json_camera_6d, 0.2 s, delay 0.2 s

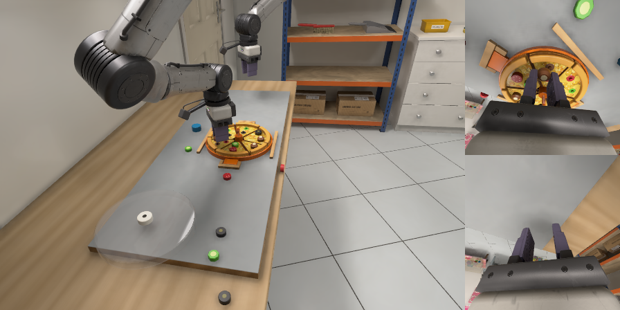R 68 -334 1184, 7 84 54, -41 -47 78, 35. L -35 -60 883, 7 84 54, -29 -50 81, 21. Base. Camera 495, -6 -84 -54
{"right": {"position": [0.068, -0.334, 1.184], "rotation": [-0.910, 0.274, -0.310, -0.409, -0.473, 0.781], "gripper": 0.035}, "left": {"position": [-0.035, -0.060, 0.883], "rotation": [-0.953, 0.214, -0.213, -0.295, -0.502, 0.813], "gripper": 0.021}, "base": [0.000, 0.000, 0.000]}

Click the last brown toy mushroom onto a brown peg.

{"right": {"position": [0.068, -0.332, 1.184], "rotation": [-0.910, 0.273, -0.311, -0.409, -0.471, 0.782], "gripper": 0.035}, "left": {"position": [-0.037, -0.062, 0.893], "rotation": [-0.953, 0.215, -0.215, -0.297, -0.503, 0.812], "gripper": 0.013}, "base": [0.000, 0.000, 0.000]}
